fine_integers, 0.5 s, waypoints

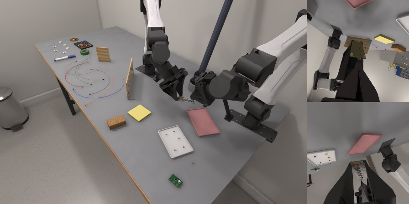R 225 26 91, -10 74 -66, -99 2 17, 29. L 238 102 136, -6 -90 -43, 99 1 -16, 0. Camera 697 325 533, -55 -51 -65, -69 73 1
22470,2630,9124,-16849,18475,9281,2875,23793,10156,13631,14719,16473,-11074,0

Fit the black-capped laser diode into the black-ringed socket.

22450,2763,9182,-16862,18352,9364,1875,23723,10296,13650,14713,16414,-10985,0
